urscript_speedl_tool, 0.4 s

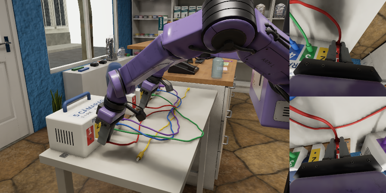R -6 362 968, -32 94 13, -39 -1 -92, 14. L -132 365 662, -32 94 13, -39 0 -92, 14. Base. Camera 428, 0 32 95, 100 0 0

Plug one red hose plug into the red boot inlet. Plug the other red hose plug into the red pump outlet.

speedl(in_tool([-0.007, -0.007, 0.007, 0.00, 0.00, 0.00]), a=5) # right
rq_move(255) # right
speedl(in_tool([-0.008, 0.006, 0.004, 0.01, 0.00, 0.02]), a=5) # left
rq_move(255) # left
set_base([0.000, 0.000, 0.000])
